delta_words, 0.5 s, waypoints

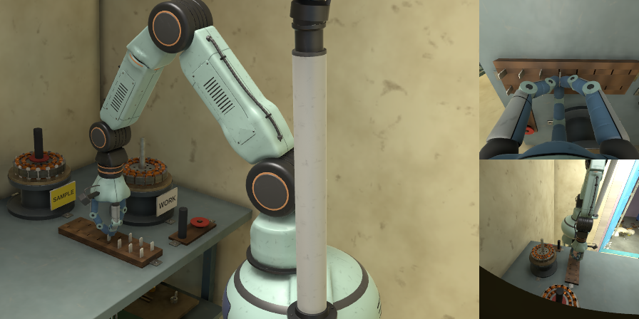R -268 750 1378, 0 100 0, -49 0 87, 1, tips 0 -6 147, 6 5 145, -10 6 147. Base. Camera 806, 3 37 93, 100 -7 0

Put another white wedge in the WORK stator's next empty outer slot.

R right 30 up 88 away 47 ccw 15 close 1t500507497i494491495m500500500 B500500500
